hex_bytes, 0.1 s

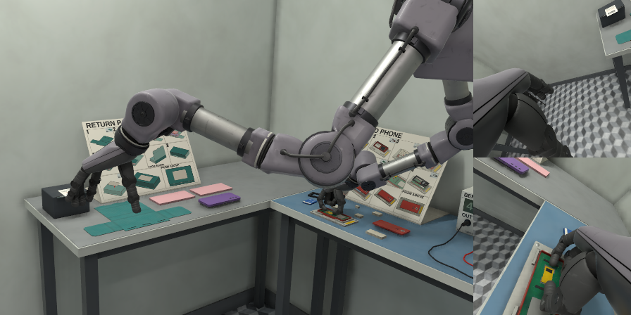R 345 598 1584, -7 100 -6, -53 2 85, 12, tips 15 27 109, 23 65 110, 5 44 74, -11 40 65, -27 38 59. L -236 341 915, 0 100 0, 93 0 -36, 96, tips 15 12 123, 26 -105 124, 5 -106 125, -16 -106 122, -40 -102 103. Base. Camera 607, 1 25 97, 100 -4 0

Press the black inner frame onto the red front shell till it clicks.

7F98127D48027F482BDCA7FF7E9800802813800800800800800800800800800800800800800800800800000800800800800800800800800800800800800800800800800800800
